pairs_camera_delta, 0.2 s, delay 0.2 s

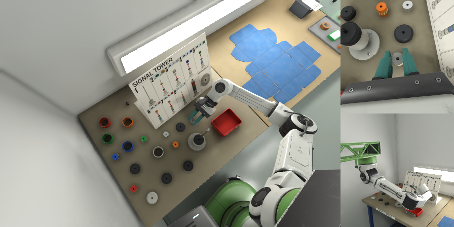R 116 37 872, -53 69 49, -69 -69 22, 26. Base. Camera 860, 2 -33 -94

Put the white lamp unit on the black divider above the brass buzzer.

position x=+7 y=-17 z=-57 grip=-5
